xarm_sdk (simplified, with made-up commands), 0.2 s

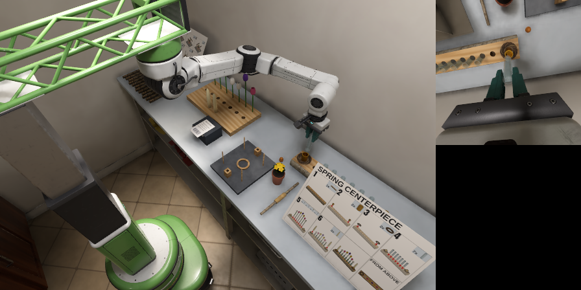R 767 -316 215, 8 1 -100, 0 100 1, 20. Base. Camera 51 -693 1057, 35 55 -76, 79 -61 -8
arm.set_servo_cartesian([767.0, -316.0, 215.3, 179.7, 4.7, 179.7])
arm.set_gripper_position(182)
base.move(0.0, 0.0, 0.0)

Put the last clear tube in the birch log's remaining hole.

arm.set_servo_cartesian([768.3, -361.1, 185.6, 180.0, 5.0, 179.7])
arm.set_gripper_position(129)
base.move(0.0, 0.1, 0.0)
